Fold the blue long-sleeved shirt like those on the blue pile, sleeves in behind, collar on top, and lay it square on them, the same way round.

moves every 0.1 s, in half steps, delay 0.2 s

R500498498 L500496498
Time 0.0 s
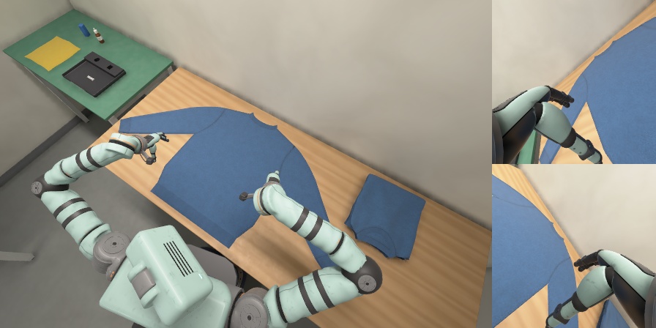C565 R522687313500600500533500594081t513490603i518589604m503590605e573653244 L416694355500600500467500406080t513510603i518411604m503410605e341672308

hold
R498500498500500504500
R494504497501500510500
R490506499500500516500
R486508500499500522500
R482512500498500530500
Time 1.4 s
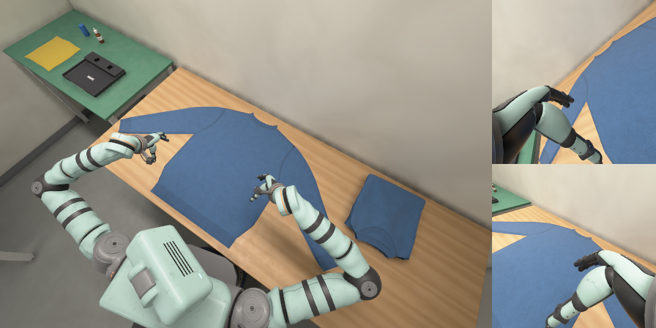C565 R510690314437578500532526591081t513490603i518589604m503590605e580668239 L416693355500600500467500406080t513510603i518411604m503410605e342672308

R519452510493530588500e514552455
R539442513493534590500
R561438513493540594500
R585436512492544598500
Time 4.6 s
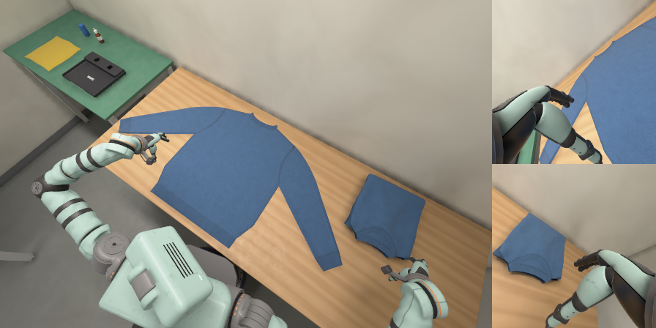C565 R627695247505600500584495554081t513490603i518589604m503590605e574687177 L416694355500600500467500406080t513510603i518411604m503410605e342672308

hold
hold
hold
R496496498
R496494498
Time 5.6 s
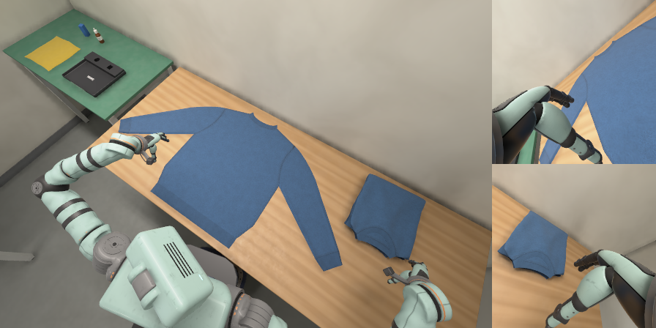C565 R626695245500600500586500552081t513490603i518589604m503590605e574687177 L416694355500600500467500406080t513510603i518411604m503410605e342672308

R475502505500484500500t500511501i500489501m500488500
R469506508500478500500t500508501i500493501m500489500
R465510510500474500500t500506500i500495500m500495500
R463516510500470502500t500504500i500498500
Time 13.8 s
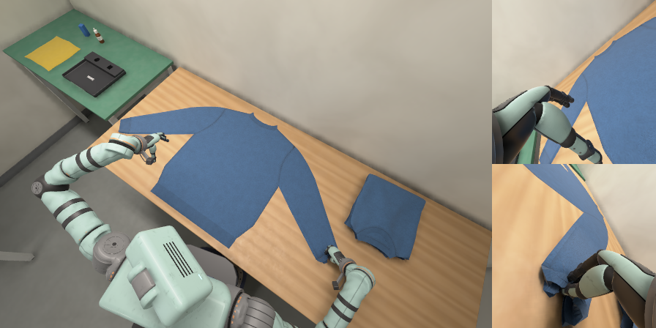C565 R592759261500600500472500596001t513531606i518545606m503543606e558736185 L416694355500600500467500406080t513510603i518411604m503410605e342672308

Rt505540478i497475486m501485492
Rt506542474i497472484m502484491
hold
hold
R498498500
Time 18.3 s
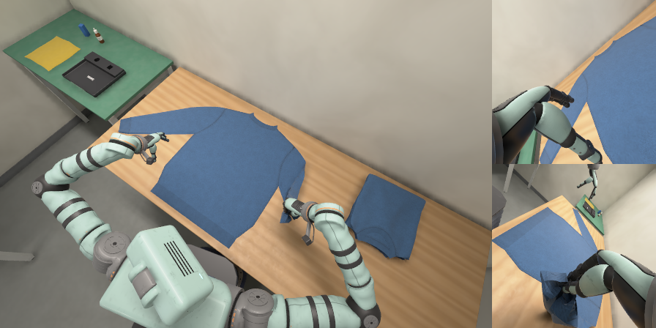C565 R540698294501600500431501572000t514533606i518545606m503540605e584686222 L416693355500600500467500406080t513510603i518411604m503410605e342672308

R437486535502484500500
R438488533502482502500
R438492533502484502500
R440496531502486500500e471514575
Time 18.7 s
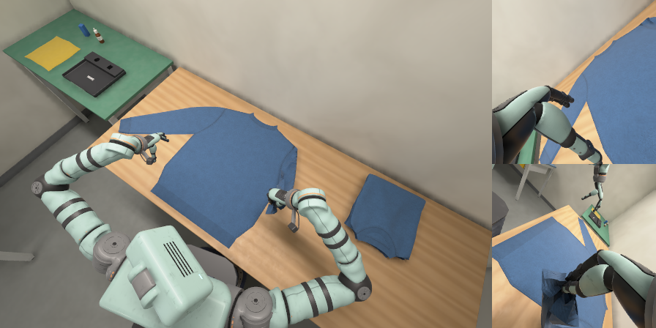C565 R525694303501600500422501562000t514533606i518545606m503540605e582686239 L416694355500600500467500406080t513510603i518411604m503410605e342672308

R440502531502486500500
R440510531500484502500
R442516529500486500500
R442522529502486500500
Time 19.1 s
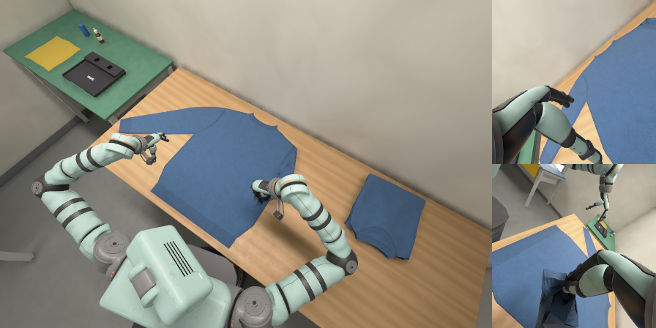C565 R513694309500600500416500554000t514533606i518545606m503540605e575687255 L416694355500600500467500406080t513510603i518411604m503410605e341672308

R442526529502486500500
R442528527502486500500
R444530527502486502500
R446532528502486502500e453536541
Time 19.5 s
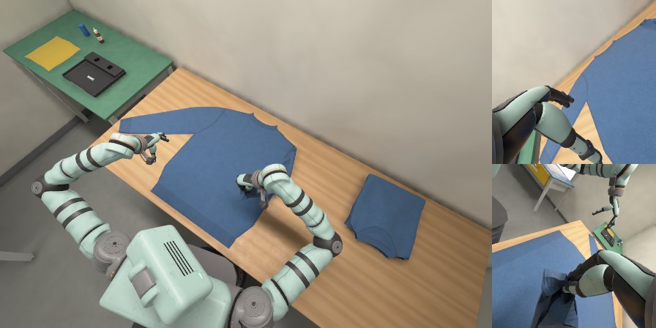C565 R499699317501600499410501543000t514533606i518545606m503540605e567691267 L416694355500600500467500406080t513510603i518411604m503410605e341672308

R448532526502488500500e453536537
R451532522502488500500
R453536522502488500500
R453538522502488500500
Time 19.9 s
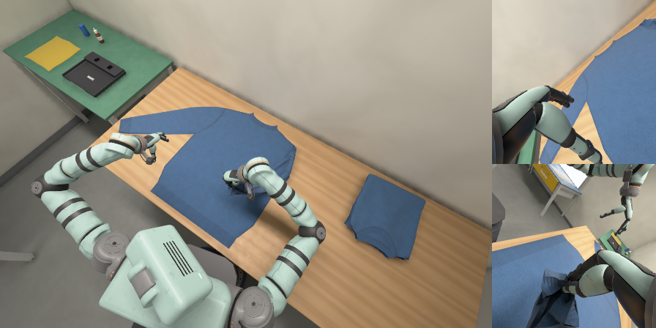C565 R488706323500600499406500534000t514533606i518545606m503539605e557697276 L416694355500600500467500406080t513510603i518411604m503410605e341672308

R455542521502488500500
R457546519502488502500
R457548519502488502500
R459550519502488500500
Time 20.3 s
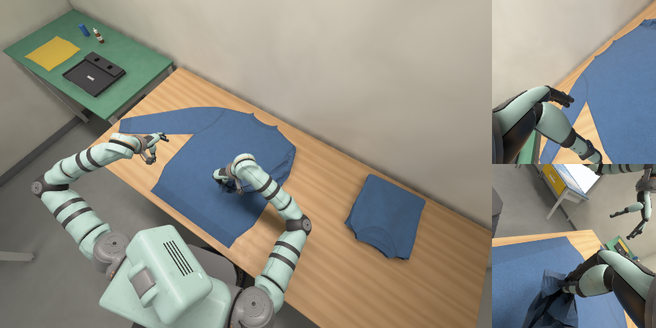C565 R476716329501600499403501524000t514533606i518545606m503539605e548702282 L416694355500600500467500406080t513510603i518411604m503410605e341672308

R461550519502488500500
R462550517502488500500
R464552516502490500500
R466552516502492500500
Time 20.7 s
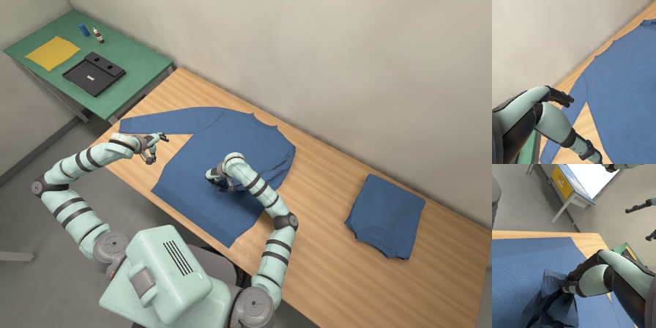C565 R467727334500600499401500515000t514534606i518545606m503539605e538709285 L416694355500600500467500406080t513510603i518411604m503410605e341672308

R468554514502494500500
R470554512502494500500e454530500
R474550511502494500500
R477546509502496500500
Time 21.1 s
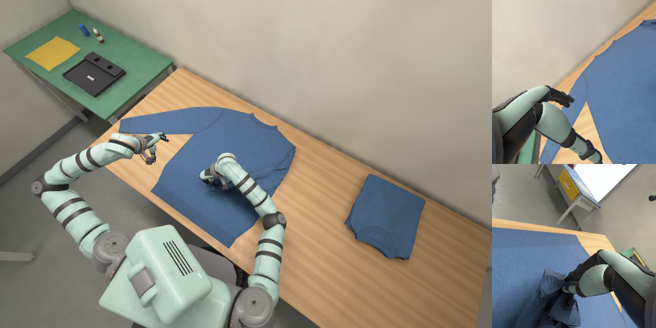C565 R458740338500600500400500508000t514534606i518545606m503539605e528714287 L416694355500600500467500406080t513510603i518411604m503410605e341672308

R483536508500496500500
R489524505
R496512500
R500502496502500500500
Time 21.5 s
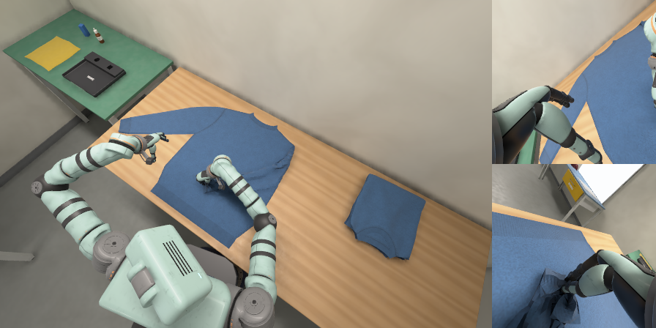C565 R453750341500600500400500504000t514534606i518545606m503539605e520719286 L416694355500600500467500406080t513510603i518411604m503410605e341672308

hold
hold
R500496498
hold
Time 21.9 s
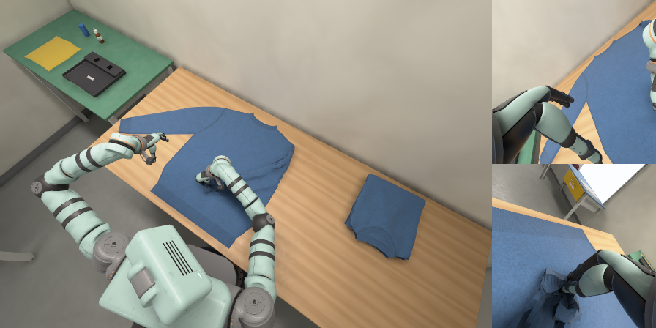C565 R452752341500600500400500503000t514534606i518545606m503539605e519720286 L416694355500600500467500406080t513510603i518411604m503410605e341672308

R498498498
R496504498
R494510497
R492510497
R494506497
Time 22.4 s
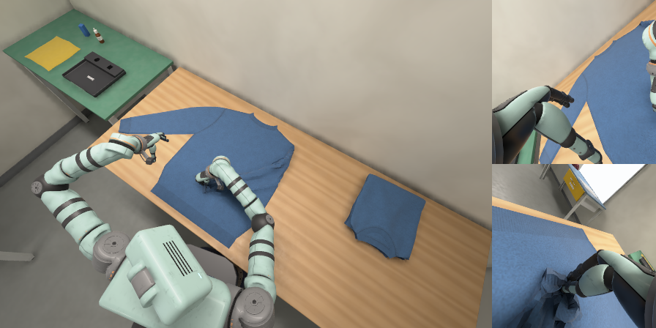C565 R452753341500600500400500503000t514534606i518545606m503539605e518720286 L416694355500600500467500406080t513510603i518411604m503410605e341672308

hold
R500498498
hold
hold
hold
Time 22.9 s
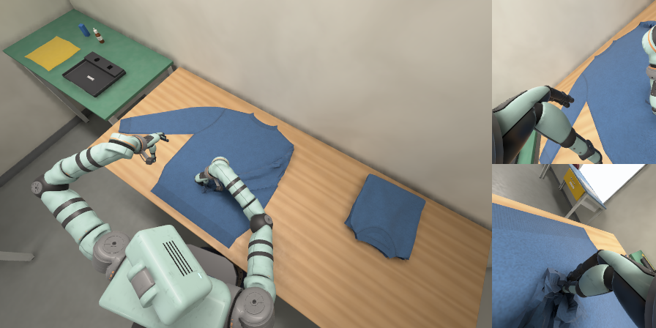C565 R450755342500600500400500503000t515534606i518545606m503539605e517721286 L416694355500600500467500406080t513510603i518411604m503410605e341672308

hold
R504496497
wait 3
R498498496t503536479i497476487m501492494
R497498496t500514493i499494496m500508499
R494496497t498485499i500518500m500525501
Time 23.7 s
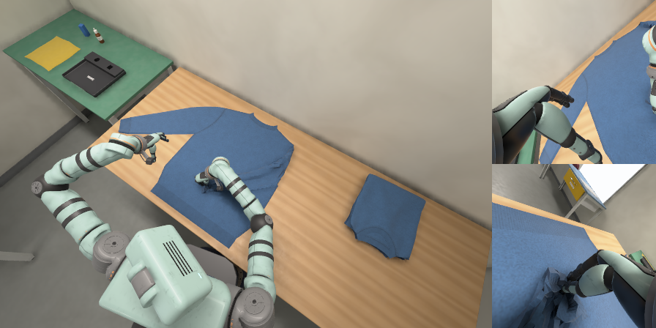C565 R451755341500600500400500503000t515534606i518545606m503539605e517721286 L416694355500600500467500406080t513510603i518411604m503410605e341672308

R494496497t498474499i499523499m500529501
R494496497t498469499i499525498m500525500
R494496497t499481499i499515498m500513499
R494496497t500493500i500505500m500504500
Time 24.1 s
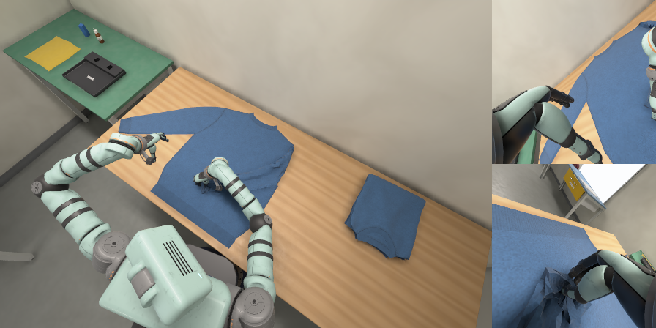C565 R450755341500600500400500503010t514530604i518553606m503554605e517721286 L416694355500600500467500406080t513510603i518411604m503410605e341672308

R496496498
R496496498t500501500m500499500
R494498497
R494498497t500501500
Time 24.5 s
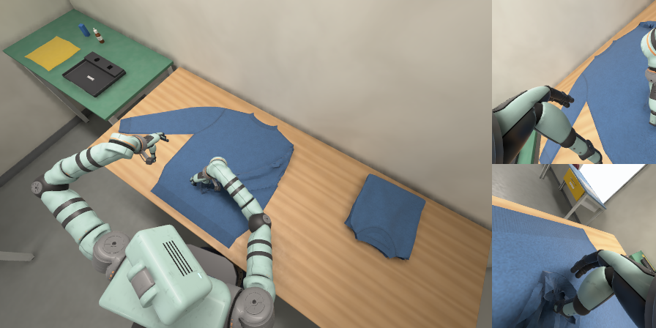C565 R448755341500600500400500503053t513507604i517572605m503571605e516720286 L416694355500600500467500406080t513510603i518411604m503410605e341672308

R496496498
R496496498
R494496497
R490496497
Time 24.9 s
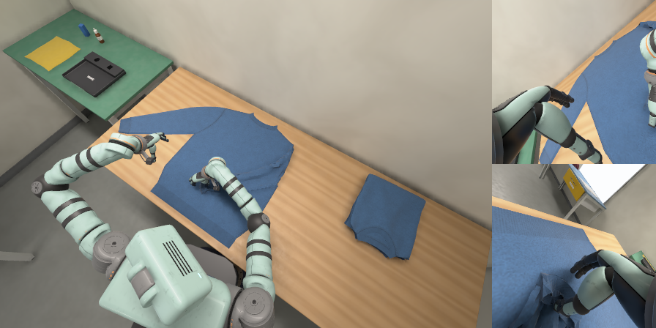C565 R447755341500600500400500503051t513508604i518571606m503570605e514720286 L416694355500600500467500406080t513510603i518411604m503410605e341672308

R484494496
R478494497
R476492497
R472490497
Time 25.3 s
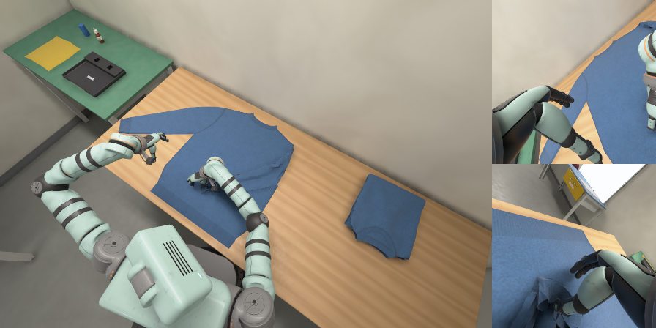C565 R444755341500600500400500503050t513508605i518571606m503570605e513720287 L416694355500600500467500406080t513510603i518411604m503410605e342672308

R472488499
R472482497e479480509
R474476497e486472512
R478470497e488472513
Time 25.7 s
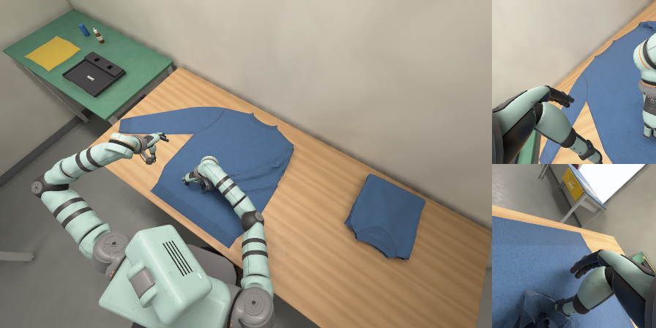C565 R438754341500600500400500503050t513508605i518571606m503570605e508718288 L416694355500600500467500406080t513510603i518411604m503410605e342672308

R482462498e492468513
R492454497e500462514
R500452496e505466511
R500466496
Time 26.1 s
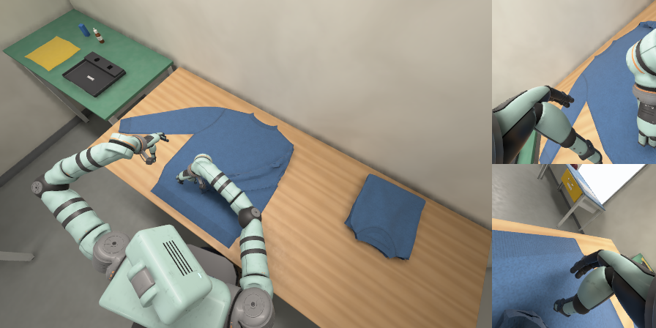C565 R433749341500600500400500503050t513508605i518571606m503570605e506711291 L416694355500600500467500406080t513510603i518411604m503410605e342672308

hold
hold
hold
R508496497t500505500i500496500m500495500
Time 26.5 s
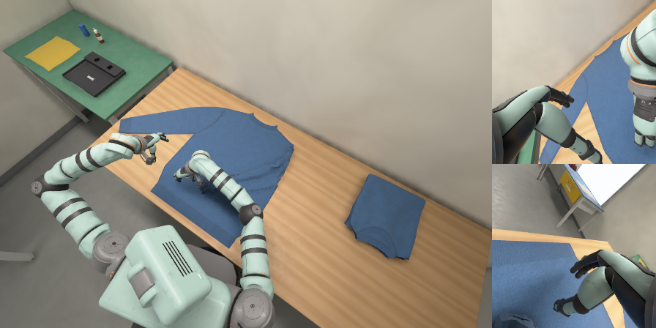C565 R433741341500600500400500503050t513508605i518571606m503570605e507707292 L416694355500600500467500406080t513510603i518411604m503410605e342672308

R517496496
R525498495m500495500
R531498494t500504500i500495500m500495500
R535498494t500504500i500495500m500495500
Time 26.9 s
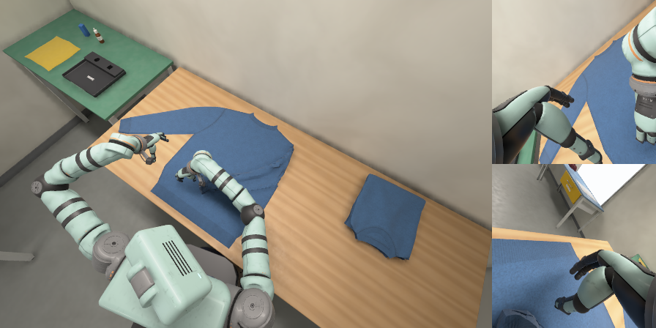C565 R434741341500600500400500503044t513511605i518568606m503567605e508707292 L416694355500600500467500406080t513510603i518411604m503410605e342672308

R537500496t500504500i500495500m500495500
R535500496t500504500i500493500m500495500
R533500496t500504500i500493500m500495500
R533500496t500504500i500493500m500495500
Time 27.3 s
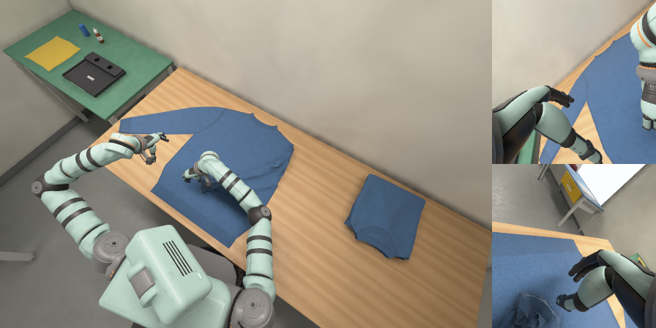C565 R442742341500600500400500503034t513516605i518563606m503561605e515709291 L416694355500600500467500406080t513510603i518411604m503410605e342672308

R533500496t500504500i500493500m500495500
R531502496t500505500i500493500m500495500
R529504495t500505500i500493499m500495500
R527504497t500505500m500495500
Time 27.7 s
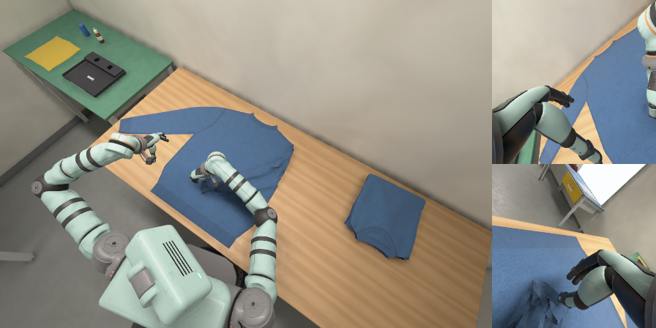C565 R449743341500600500400500503022t513520605i518554606m503555605e521710290 L416694355500600500467500406080t513510603i518411604m503410605e341672308

R527504497t500505500m500495500
R525504497t500505500
R523504497t500505500
R522508499t500504499i500498500
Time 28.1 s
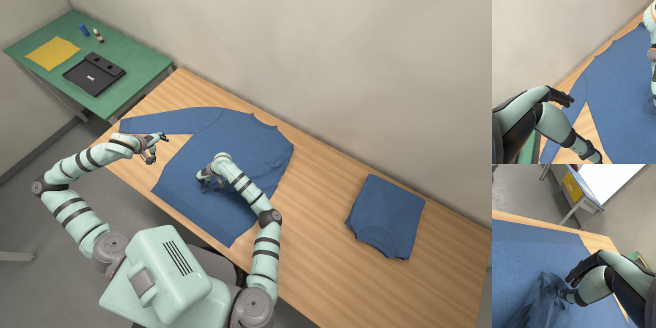C565 R455744340500600500400500503010t513526605i517548605m503549605e525712288 L416694355500600500467500406080t513510603i518411604m503410605e341672308

R522514499t501511496i500493498m500496498
R520520498t500503499i500499500m500499500
R518524498t500508498i500497499m500498499
R512526499t501511496i499495497m500497498
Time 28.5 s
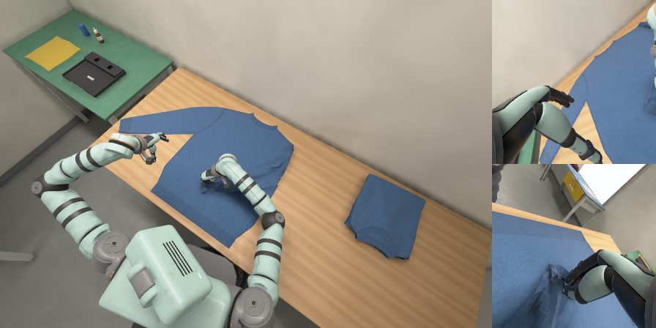C565 R459747341500600500400500503003t513531604i518546605m503547605e528714287 L416694355500600500467500406080t513510603i518411604m503410605e341672308

R504528498t499497502i500502501m500502501
R497526496
R491524495t500494502
R486514496
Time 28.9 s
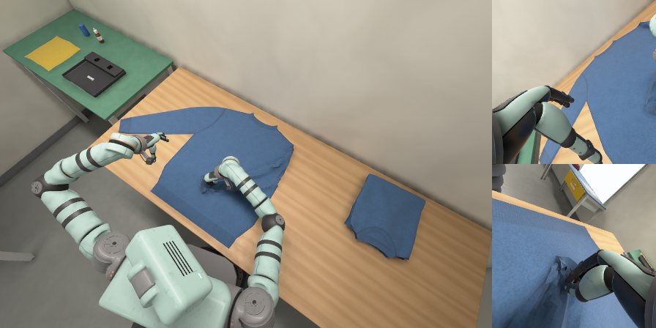C565 R461754341500600500400500503000t513535603i517546605m503545604e528717285 L416694355500600500467500406080t513510603i518411604m503410605e341672308

R482504496
R474498495
R468496496
R466498496
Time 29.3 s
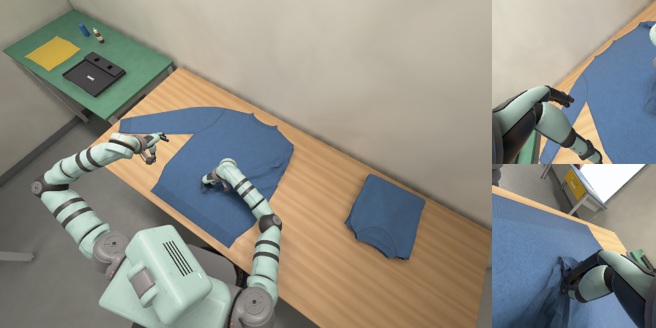C565 R459757341500600500400500503004t513531604i518547605m503547605e526719285 L416694355500600500467500406080t513510603i518411604m503410605e341672308

R466498494
R466498494
R468498494
R468496494
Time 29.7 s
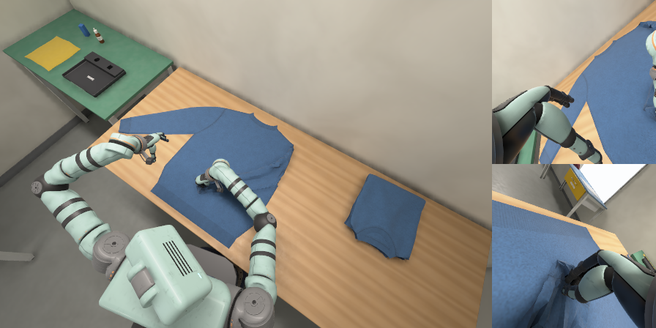C565 R450757340500600500400500503004t513531604i518547605m503548605e521719286 L416694355500600500467500406080t513510603i518411604m503410605e341672308

R466496494
R468498496
R468498496
R468496494
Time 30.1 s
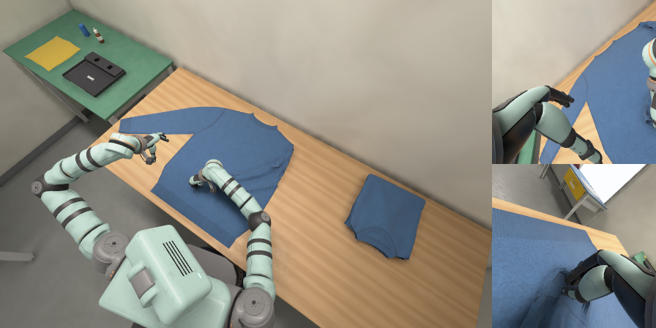C565 R444758339500600500400500503004t513531604i518547605m503548605e515718287 L416694355500600500467500406080t513510603i518411604m503410605e341672308

R470496494
R474496495
R480496496
R483490494
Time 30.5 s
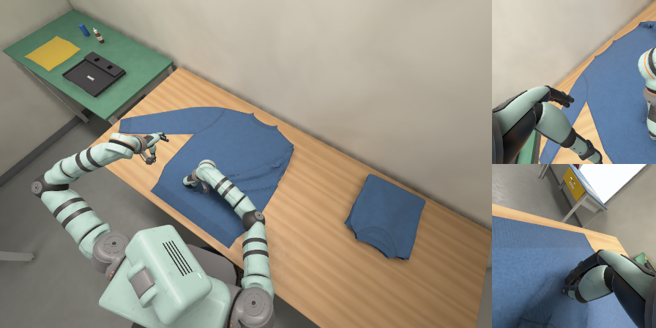C565 R436758339500600500400500503004t513531604i518547605m503548605e509717288 L416694355500600500467500406080t513510603i518411604m503410605e342672308

R485482494
R488474497
R488468497
R490466497
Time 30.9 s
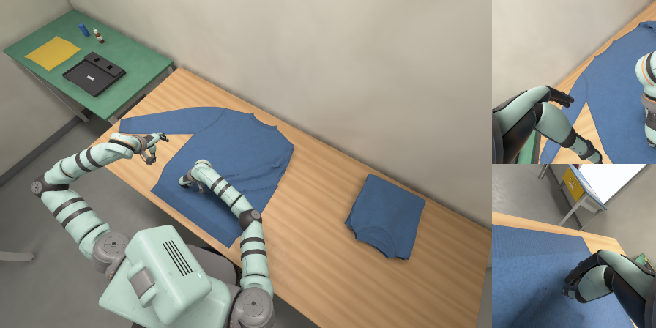C565 R432756338500600500400500503004t513531604i518547605m503548605e506716289 L416694355500600500467500406080t513510603i518411604m503410605e342672308

R494466497
R497472496
R498478496
R500486498
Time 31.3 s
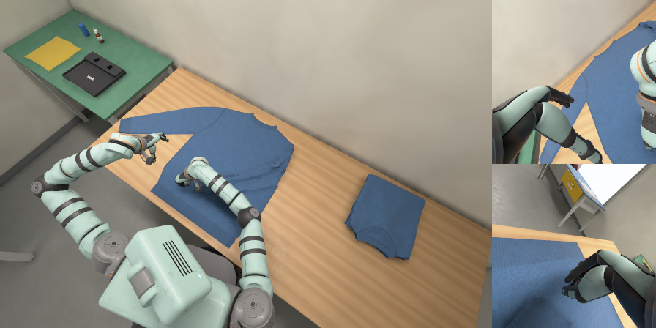C565 R430749338500600500400500503004t513531604i518547605m503548605e505712290 L416694355500600500467500406080t513510603i518411604m503410605e342672308

hold
hold
R514486498500504500500t500498500i500503500m500503500 L502496498500504500500t500498501i500502501m500503500
R528474499500508500500t500492500i500509500m500508500 L504496500500510500500t500492501i500508501m500508500
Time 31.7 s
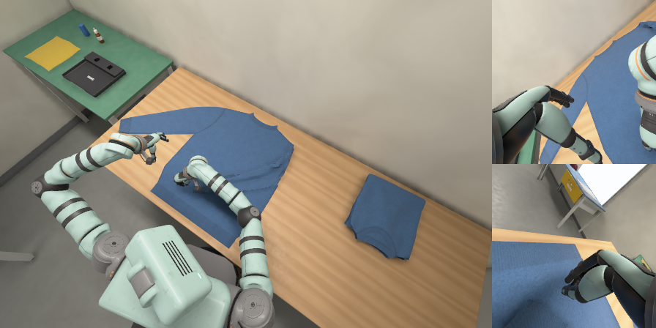C565 R429747338500600500400500503004t513531604i518547605m503548605e505711291 L416694355500600500467500406080t513510603i518411604m503410605e342672308

R544460501500512500500t500487500i500514500m500513500 L506498501500516500500t500489501i500511501m500512500
R556450503500516500500t500484500i500516500m500515500 L506498501500520500500t500488500i500512500m500512500
R564442504500518500500 L508498501502522500500t500488500i500511500m500512500
R570436503500520500500 L508500499502524500500t500488500i500511500m500512500
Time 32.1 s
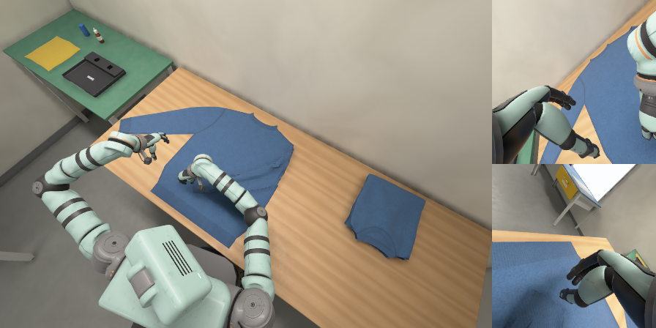C565 R435742339500600500400500509018t513525605i518555605m503555605e511710291 L416694356500600500460500408072t513503605i518419606m503418605e341673308

R576438501500522500500 L508500497500526500500t500494500i500503500m500502500
R577446499500522500500 L510498497500526500500t501482498i500511499m500506499
R577454497498522500500 L511498495500526500500t500497500i500503500m500504500
R577464493498522500500 L509500495500526500500t500489498i500509499m500506499
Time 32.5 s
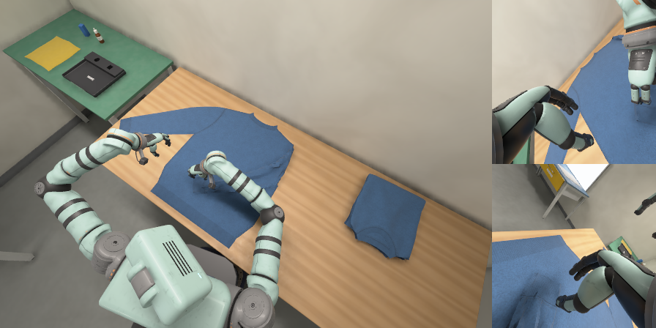C565 R452728340500600501404500527040t513513604i518566605m503565605e526705290 L418694356500600500442500419047t513490604i518431605m504430605e341675308

R578476491500520500500 L509500493500524500500t499505500i500499500m500502500
R576484489500518500500 L509500491500522500500
R578490487498518500500 L512500487500520500500t500506501
R578490485498518500500 L514500486500518500500
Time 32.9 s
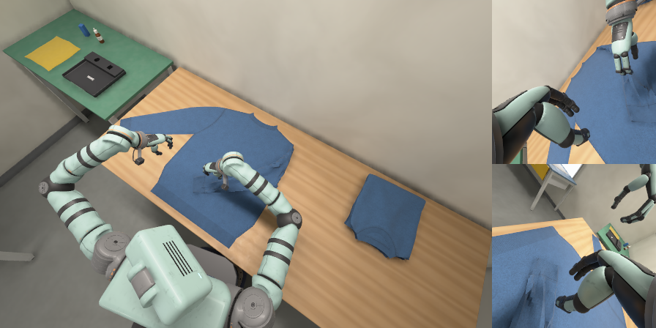C565 R469722339500600501409500542040t513513604i518566605m503565605e541701286 L420695356500600500427500431034t513483604i518437605m504435605e342678309

R578492485498518500500 L518500484500518500500
R580492486500516500500 L520500482500518500500
R581492484500516500500 L523502479500518500500
R581492482498518500500 L525502475500518500500
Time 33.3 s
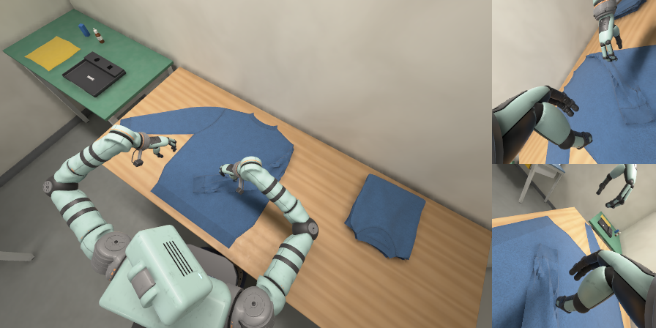C565 R484721337500600500415500553040t513513604i518566605m503565605e554700278 L423696353500600500419500441039t513487604i518435605m504435605e343680311

R581492482498518500500 L527502473500518500500
R581494482500516500500 L530502471500518500500
R583494480500516500500 L532500468500518500500
R583494478498518498500 L534502466500518500500
